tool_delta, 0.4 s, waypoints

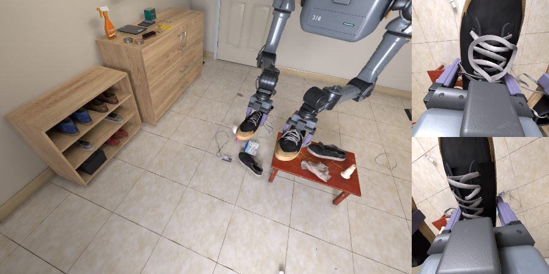R 263 627 727, -8 99 -11, -79 0 61, 70. L 421 627 604, -8 99 -11, -79 0 61, 87. Base. Camera 1405, 2 72 69, 100 -3 0

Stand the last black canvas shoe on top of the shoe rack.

R501500499500500500491 L501500499500500500460 B510497493
